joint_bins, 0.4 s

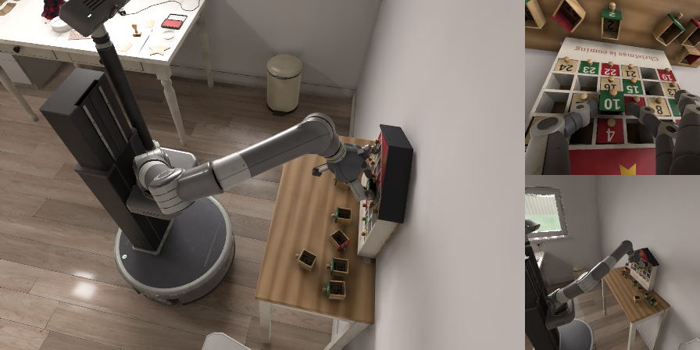R joints 50 52 97 76 -91 78 -85, 795 3 222, 64 13 -75, -14 99 5, 50, tips 0 -39 176, 30 108 169, 0 35 178, -30 108 169. Torso joints 463. Base. Camera 627 -616 1050, -14 56 -81, 97 24 -1

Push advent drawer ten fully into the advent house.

143 126 136 143 135 128 115 86 128 129 128 128 137 121 128 129 128 128 138 122 128 128 128 128
